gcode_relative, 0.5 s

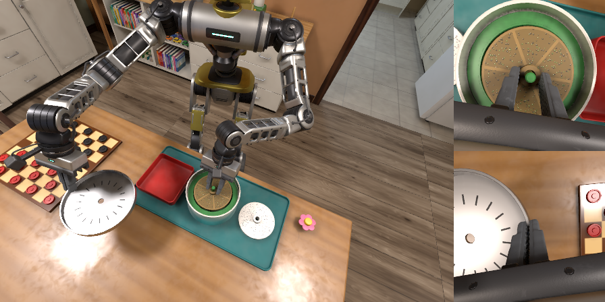R 645 -329 165, 37 -6 -93, -15 -99 0, 3. L 541 61 102, 35 -11 -93, -31 -95 0, 27. Base. Camera 834 99 724, -58 -3 -81, -16 98 8

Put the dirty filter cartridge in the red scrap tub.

T1 G91 G1 X0.0 Y0.0 Z0.0 A0.0 B0.0 C0.0 S0.0
T2 G91 G1 X-8.4 Y-34.3 Z63.6 A-0.1 B-0.1 C-2.8 S0.0
